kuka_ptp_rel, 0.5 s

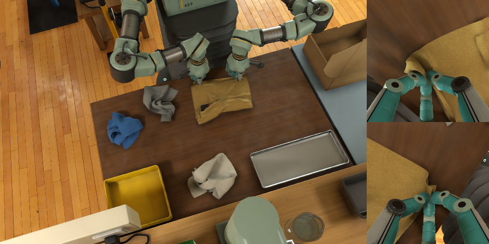R joints 92 26 -103 130 111 -95 -37, 341 -75 816, 0 1 -100, -99 16 1, 1, tips 0 -5 147, 8 7 148, -7 6 148. L joints 86 29 -96 125 115 -103 -55, 371 85 816, 0 0 -100, 100 -8 0, 1, tips 0 6 147, 2 -8 145, -8 -8 148. Torso joints 280. Base. Camera 1037 -252 1953, -42 5 -91, 27 96 -7

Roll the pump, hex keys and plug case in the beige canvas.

R: PTP_REL {A1 4.47, A2 -0.11, A3 1.52, A4 0.07, A5 5.27, A6 -0.04, A7 -0.68}
R: GRIP(30.8)
L: PTP_REL {A1 3.83, A2 -0.19, A3 0.70, A4 0.39, A5 4.14, A6 -0.18, A7 0.33}
L: GRIP(28.2)
